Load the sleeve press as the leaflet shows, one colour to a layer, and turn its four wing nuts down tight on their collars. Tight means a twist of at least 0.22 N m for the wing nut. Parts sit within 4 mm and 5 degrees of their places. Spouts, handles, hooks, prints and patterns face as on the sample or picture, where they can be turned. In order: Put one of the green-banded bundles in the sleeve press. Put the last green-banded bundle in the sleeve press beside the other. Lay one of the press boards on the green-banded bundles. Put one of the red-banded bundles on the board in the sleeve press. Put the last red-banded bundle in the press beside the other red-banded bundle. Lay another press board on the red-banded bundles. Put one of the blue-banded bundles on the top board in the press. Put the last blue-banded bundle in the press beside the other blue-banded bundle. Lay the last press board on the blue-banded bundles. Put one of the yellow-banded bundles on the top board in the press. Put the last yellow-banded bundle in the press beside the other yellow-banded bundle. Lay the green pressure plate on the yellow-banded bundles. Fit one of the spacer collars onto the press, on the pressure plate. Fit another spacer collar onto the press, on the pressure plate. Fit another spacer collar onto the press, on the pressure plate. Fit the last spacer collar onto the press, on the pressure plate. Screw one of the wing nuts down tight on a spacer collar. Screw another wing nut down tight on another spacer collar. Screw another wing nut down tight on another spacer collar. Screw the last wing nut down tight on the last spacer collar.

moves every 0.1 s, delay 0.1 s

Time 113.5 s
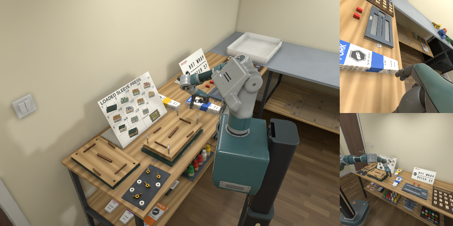C537 R545731580503600499583498555094t515492624i524602626m506601625r490540566l479539559e588643535

R518514543500481501500
R518514543500481501500
R518515543501481501500
R517515539501483501500
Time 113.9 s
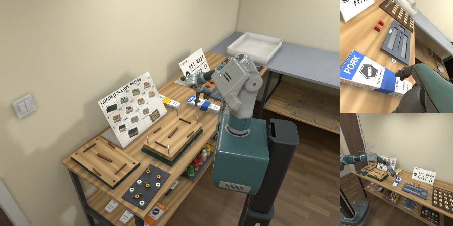C537 R552737598502600499566500575094t515492624i524602626m506601625r490540566l479539559e588642535

R514513533501486501500
R509513521501491500500
R504513510501495500500
R501509502
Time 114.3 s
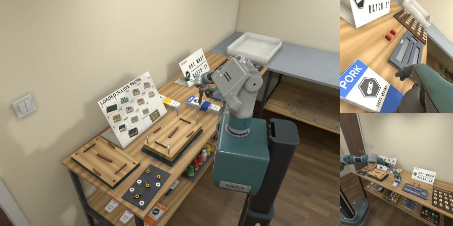C537 R557743608502600499554499584094t515492624i524602626m506601625r490540566l479539559e587646535

hold
R500500498
hold
R500501498t500502500i500498500m500497500
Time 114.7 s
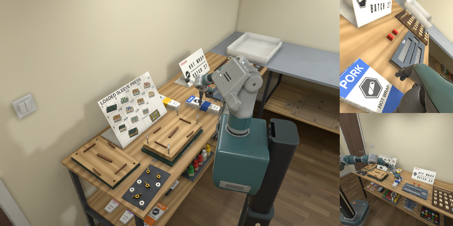C537 R557744609502600500554499584094t515492624i524602626m506601625r490540566l479539559e586646536

R500506498t500504500i500495500m500495500
R500513498t500504500m500495500
R500514498t500504500i500496500
R500512499t500504501i500499500m500498500
